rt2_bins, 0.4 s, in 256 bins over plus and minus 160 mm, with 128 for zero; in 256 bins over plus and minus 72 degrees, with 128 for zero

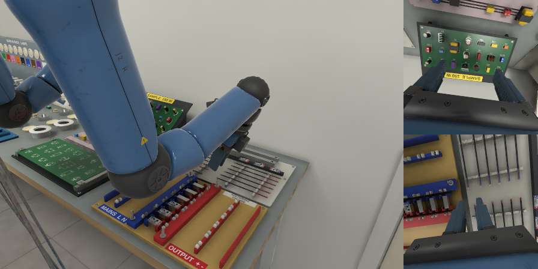R 488 -190 869, -2 34 -94, 100 5 0, 23. L 551 239 986, 50 3 -87, -1 100 3, 94. Base. Camera -61 -505 1223, 76 51 -40, 58 -82 5

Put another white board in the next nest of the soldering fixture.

0 205 123 127 128 128 128 192 128 128 128 128 128 128 0 128 128 128
